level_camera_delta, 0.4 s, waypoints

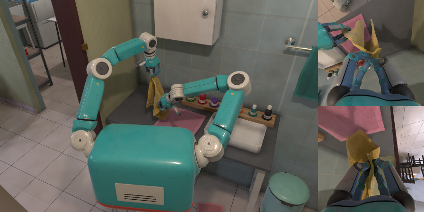R -10 839 1146, -38 76 53, -91 -42 -5, 1, tips 0 -6 125, 10 0 124, 0 9 125, -7 0 125. L -54 678 1223, 8 98 18, -99 6 10, 0, tips 0 -1 120, 13 0 121, 0 -8 117, -7 0 121. Base. Camera 1020, -2 59 81, 100 3 0

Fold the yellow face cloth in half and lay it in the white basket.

R551469471487482484499t500527480i467500473m500462470r533500470 L506499487494495500500t500483486i473500480m500516490r528500477 B501500500
